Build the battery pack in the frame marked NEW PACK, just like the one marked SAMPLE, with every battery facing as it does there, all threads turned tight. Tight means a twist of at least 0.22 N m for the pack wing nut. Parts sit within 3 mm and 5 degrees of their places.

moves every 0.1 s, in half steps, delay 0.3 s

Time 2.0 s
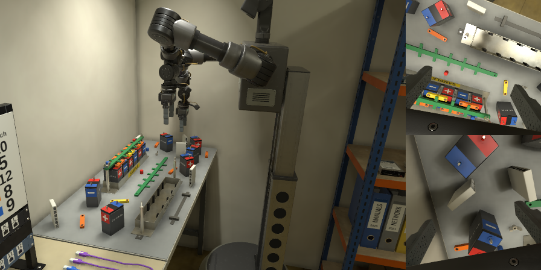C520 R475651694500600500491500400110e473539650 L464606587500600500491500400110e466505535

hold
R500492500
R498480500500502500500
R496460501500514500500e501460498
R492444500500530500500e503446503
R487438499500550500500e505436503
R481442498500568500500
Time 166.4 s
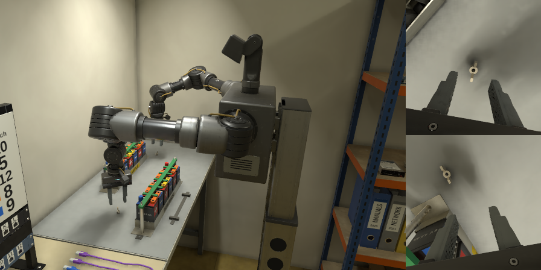C520 R440666661500600500591500458044e495569665 L420676522500600500408500460044e431576471

R495538514
R498520499
hold
hold
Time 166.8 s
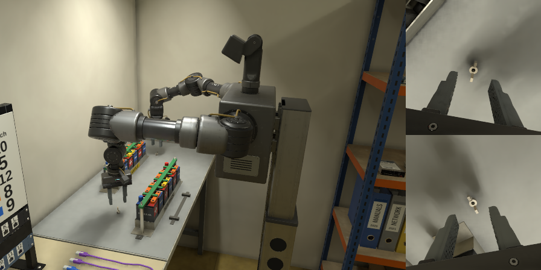C520 R437675675500600499590499456044e492579663 L420676522500600500408500460044e431576471

hold
hold
hold
R500518500 L500516500
R500536500 L500534500
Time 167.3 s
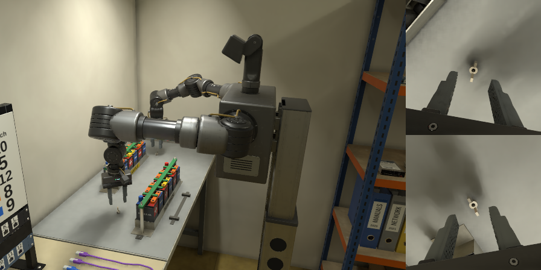C520 R437676675500600500590500456044e492579663 L421676522500600500408500460044e431576471

R500554500 L500554500
R500558500502500501500 L500558500
R500546500 L500548498
R500526500500500500464 L500526498500502502464
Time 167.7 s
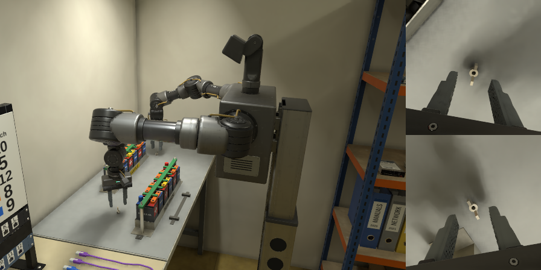C520 R438680675500600500590500456044e491581662 L421680522500600500408500460044e431578471

R500508500500500500500 L500508500
L502502500
hold
R500500500
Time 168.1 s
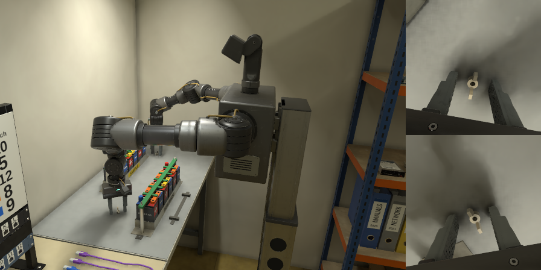C520 R437688675500600500590500456041e489588660 L420688522500600500408500461038e431584473

hold
R500496500 L500498500
R500482500500500500495 L500486500
R500460500 L503468497
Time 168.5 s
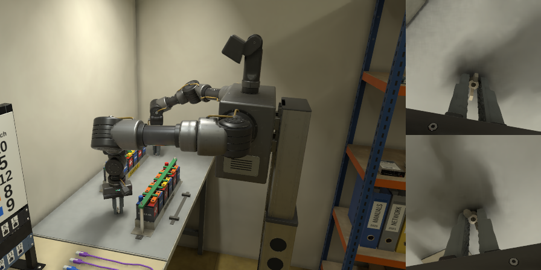C520 R437688675500600501590500456012e490588661 L420688522499600500408500461013e431585473

R501424496 L516440482500508500500
R504398489500496500500 L533416466500518500500
R515392468500484500500 L550400449500528498500e500414440
R528406442500468500500e536428524 L558396441500532498500e505408435
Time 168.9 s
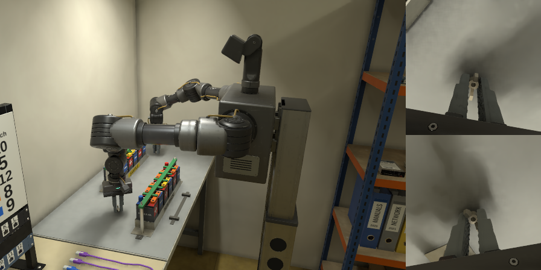C520 R437682675500600501590500456012e491583662 L421683522499600500408499462013e431581470

R541432410500450498500 L561396436500536498500e512410436
R547454386500436498500 L565400436500536498500e517416430
R552468373500428498500 L570416430500540498500
R555472368498426499500 L575432425500542498500
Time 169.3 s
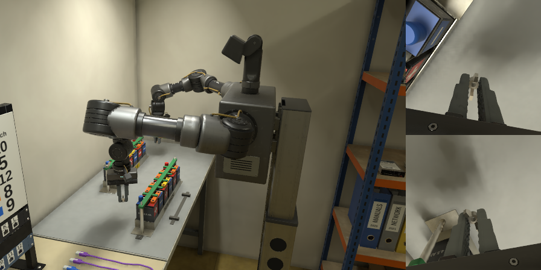C520 R441664665499600501596501473012e498570667 L431664512499600500402499481013e431565458

R557470366498426499500 L573460425498542499500
R557472366498424499500 L566484431498538499500
R554472364500424498500 L548504452500528498500
R553474368500426498500e458468462 L527510473500516498500
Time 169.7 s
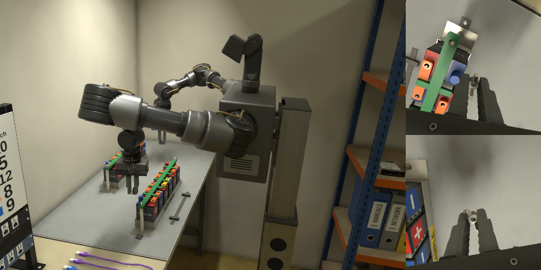C520 R452658642500600501598500519012e501564668 L444650498499600500400499506013e435553445

R553472366500426498500 L510510489
R554474370498426499500
R551484377498432499500
R545496395498442499500
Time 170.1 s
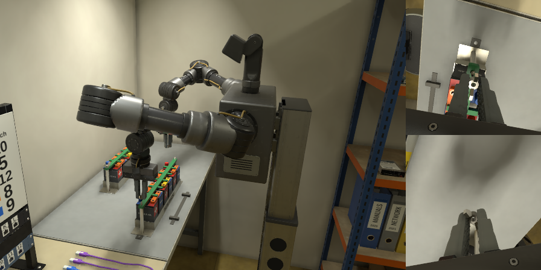C520 R462652617499600501578500563012e494559662 L451652492500600500402500520013e436554440

R532506425500458498500
R516510455500476498500
R506510482
R503506493498498500500
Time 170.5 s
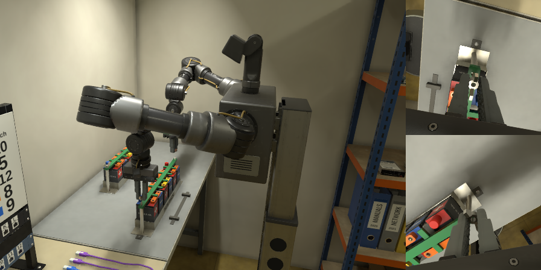C520 R471651597500600500548500588012e483556651 L451652492500600500402500520013e436555440

hold
hold
hold
R500502500 L500504498
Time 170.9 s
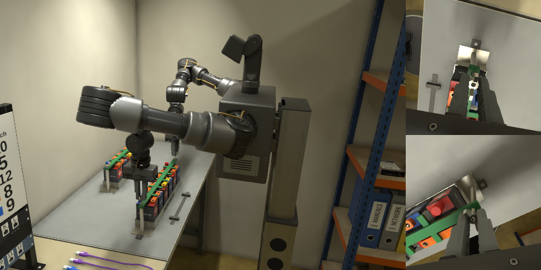C520 R472652595500600500545500590012e481557649 L451652492500600500402500520013e436555440

R500506500 L500508500500500502500
R500512500 L500512500
R502516500 L500516500
R500516500e494506493 L500516500
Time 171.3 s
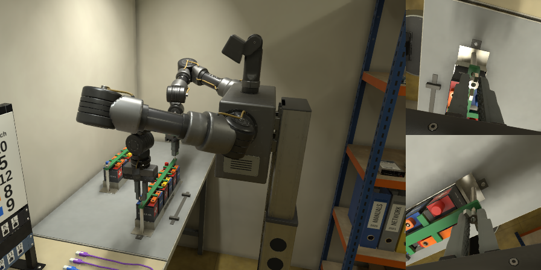C520 R472652594500600500545500589012e481558649 L451652492500600500402500520013e436555440

R500516500 L500516500
R500512500 L500512500
R502508500500506500500 L500510500500508500500
R500504500500542500500 L500504500500544500500e500500500
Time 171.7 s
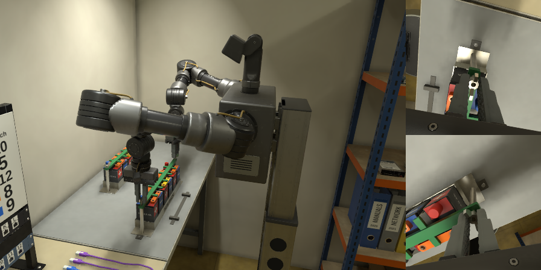C520 R472655595500600500545500589012e480559648 L451655492500600500402500520013e435558441

R500502500500584500500 L502504500500586500500
R500502500500614500500 L502504500500614500500
R500502500500622500500 L502504500500622500500e500502500
R500502500500624500500 L502504500500622500500
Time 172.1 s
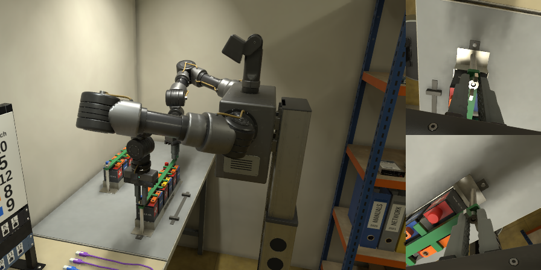C520 R472656594500600500558500582012e480560648 L451656492499600500406499535013e435558441

R500502500500622500500e497496497 L500502500498622500500
R500502500500622500500 L500502500498622500500
R502502500500614500500 L500502500498614500492
R502502500500578500500 L500500500500578500500
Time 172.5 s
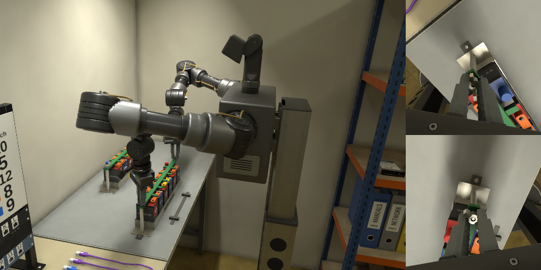C520 R472656594500600500600500508012e479560648 L451656492499600500466499594013e435559440

L500500500500538500500
R502502500500508500500
hold
hold
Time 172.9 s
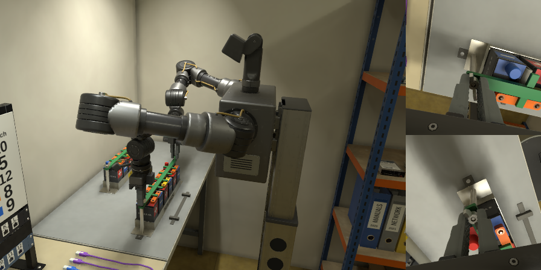C520 R472656594500600500590500456012e479560648 L451656492499600500520500598012e435559440

hold
hold
R500500500500500500500
hold
hold
hold
R500500500500500500530 L500500500500500500530
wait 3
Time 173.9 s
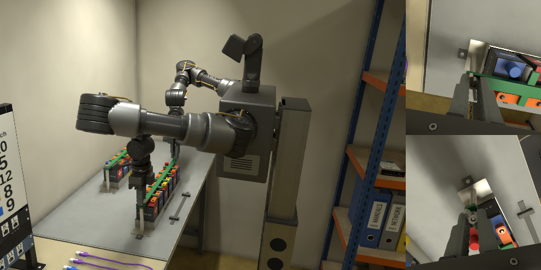C520 R471656594500600500589500455012e479560648 L451656492499600500520500598012e435559440

hold
hold
R493500496500494500500 L493500506500496500500
R475500481500484500500 L476500520500486498500
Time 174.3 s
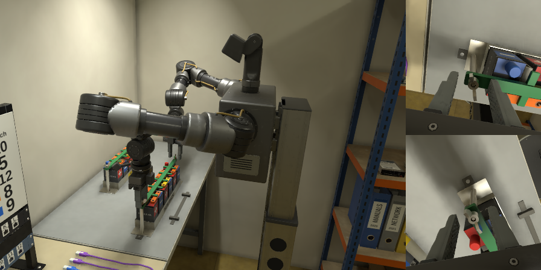C520 R471656594500600500589500455042e479560648 L451656492499600500520500598042e435559440

R457500475500474500500 L465500537501478498500
R443500485500470500500 L475500551501474498500
R448500506500468500500 L495500550500474500500
R466500529500468500500 L522498540500474500500
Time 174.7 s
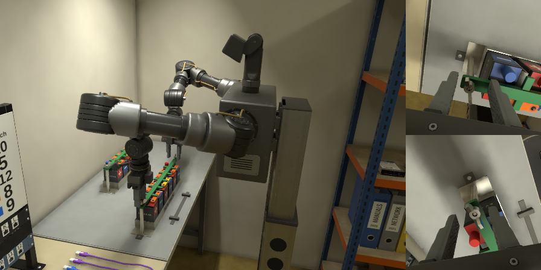C520 R468656592500600500593500463042e477560645 L447656495500600500513500599042e434560442

R490500545500470500500 L539498526500474502500
R507500550500470500500 L549498507500474500500
R524500540500468502500 L547498489500472500500
R541500519500468502500e519494520 L531500464500472500500
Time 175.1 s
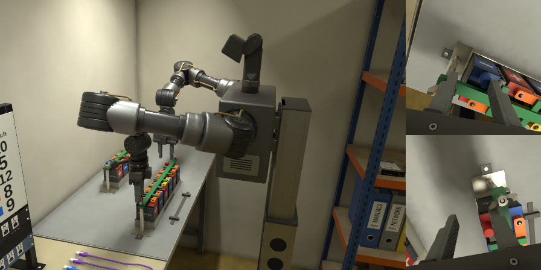C520 R461656594500600500598500481043e477561645 L448656502500600500498500600042e433560449

R550500493500468500500 L505500450500472500500
R541500466502468500500 L478502450500474498500
R525500447500468498500 L456500463500474500500
R508498437500468498500 L444500480500474500500e509492461
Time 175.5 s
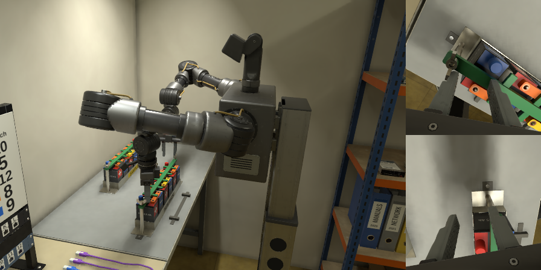C520 R465656600500600500600500501042e482561651 L455656499500600500480500598041e433560450

R490500441500470498500 L442500499500474500500
R469500456500470500500 L453500525500474500500
R456500479500468500500 L473498541500474500500
R457500508498468500500 L501500547500474502500
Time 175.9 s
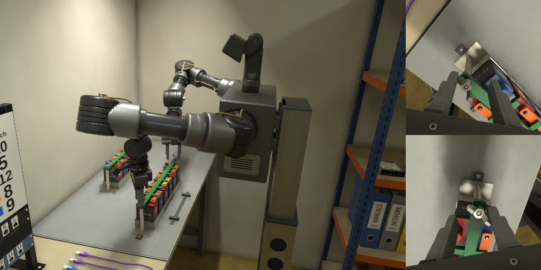C520 R469656590500600501597500524043e476560643 L446656493500600500462500592042e435560440

R468500532498468500500 L526500539500474502500
R484500547500470500500 L543500527500472500500
R501500547500470502500e527490535 L547498509500472500500
R525500537500468502500e526490533 L543500480500474500500
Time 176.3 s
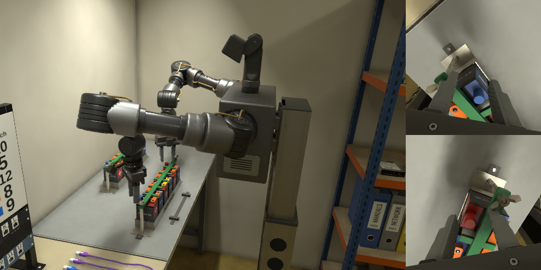C520 R462656589501600500590499544043e475560642 L444657500500600500446500584043e433560447

R545498518500468502500 L527500457500474500500
R552498492502468500500 L502500446500474500500
R548498470502468500500 L476500448500472500500
R540500452500468500500 L457500455500472500500
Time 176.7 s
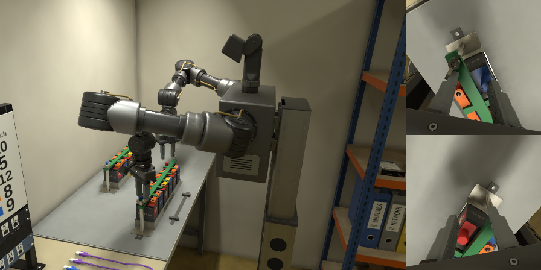C520 R465656596500600500579500561042e479559647 L451656499499600500432499574042e433560447

R524500445500470498500 L448500471500474498500
R495500446500470498500 L447500500500474500500
R472500461500468498500 L459500526500474500500
R458502485500468500500 L481500543500474502500e490496545
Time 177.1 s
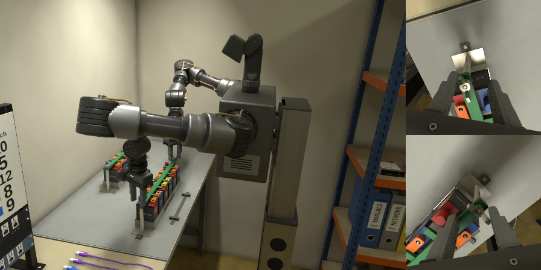C520 R472656589499600500565500576043e475559642 L445656490500600501420500560042e436561436

R457500510500468500500 L505500546500474500500
R464500531500470500500 L526498541500474500500
R477500540499468502500 L539498528500472500500
R505500546500468502500 L547500499500474500500
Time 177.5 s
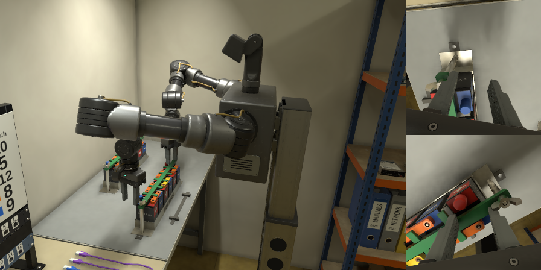C520 R467656584501600501548499588042e472559637 L441656496500600500411500546042e434561442

R530500540500468502500 L543500472500474500500
R549498524500470500500 L525500451500474500500
R558498501500468500500e507494504 L503500442500472500500
R559500480502468500500e488492482 L480500443500472500500
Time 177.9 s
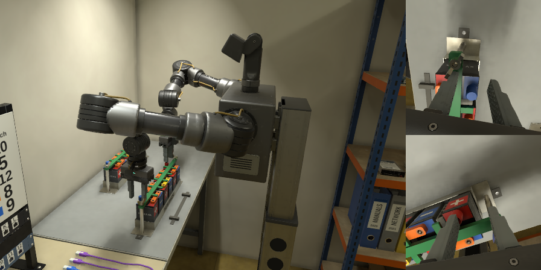C520 R466656592500600500529500596042e477560644 L448656497500600500405499530042e434561444

R547500464502468500500 L466500452500474500500
R521500450500470500500 L452500478500474500500
R495500452500470498500 L452500505500474500500
R472500468500468498500 L464500531500474500500
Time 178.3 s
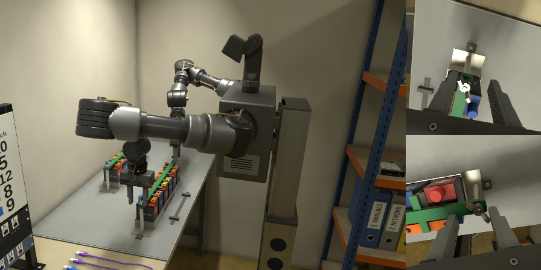C520 R476656590499600501509499600043e476559643 L446656488499600501401499512043e436561433

R458500487500468498500 L486500544500474500500e488494546
R454500507498468500500 L509500547500474500500
R462500523498470500500 L526500539500472500500
R483500543500470500500 L543500519500472500500
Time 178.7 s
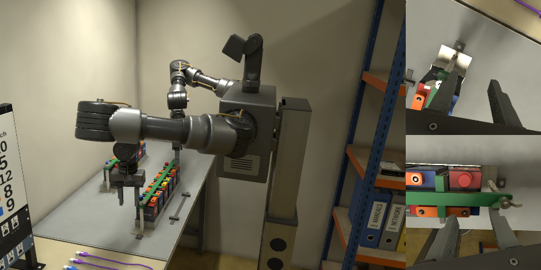C520 R473656583500600501488499599042e472559637 L440656491500600500400500495042e436562436

R506500550500468502500 L550500493500474500500
R529500547500468502500 L544500467500474500500
R548500530500472500500e521494528 L527500450500476500500
R560500509 L505500441
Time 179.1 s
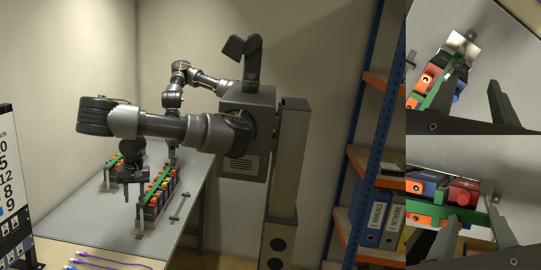C520 R468656589500600500468500595042e475560643 L446656495499600500402499478042e434561441

R547498497 L495500452
R513500501 L502502483
R480502511500500500500 L514502517
R462504515 L515502540
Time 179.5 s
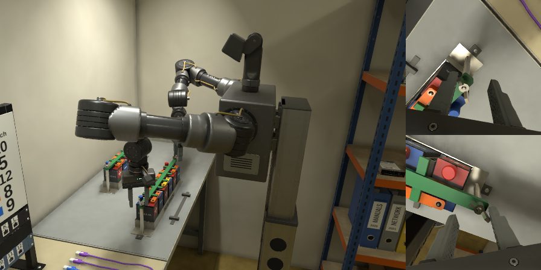C520 R478656593500600500457500590043e478559646 L449656486499600500405499468042e437562432

R465504510 L510502541
R478502503 L504502526
hold
hold
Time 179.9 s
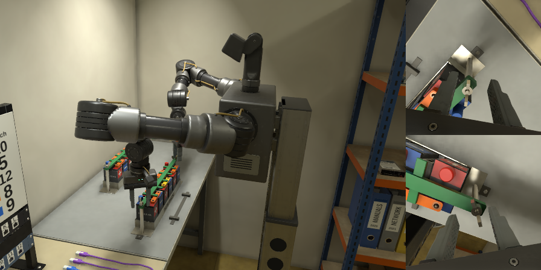C520 R473657595500600500457500590042e479560648 L451657491499600500405499468042e435562438

hold
hold
hold
hold
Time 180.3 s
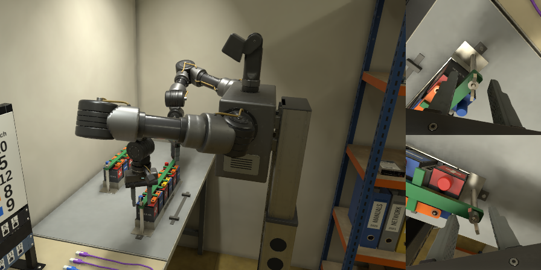C520 R472657594500600500457500590042e479560648 L451657491499600500405499468042e434562439

R500500500 L500498500
hold
hold
hold
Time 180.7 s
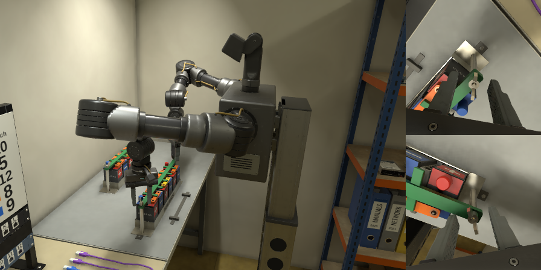C520 R472657595500600500457500590042e479560648 L451657492499600500405499468042e434562439

R500500500500500500466 L500500500500500500466
L500500500
hold
hold
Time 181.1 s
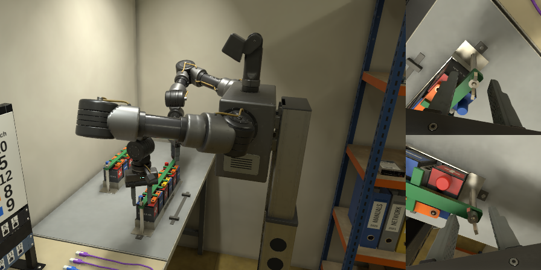C520 R472657595500600500457500590042e479560648 L451657492499600500405499468042e434562440

hold
hold
R500500502500512500500 L500500500500512500500
R500500502500546500500 L500500500500546500500e503494503
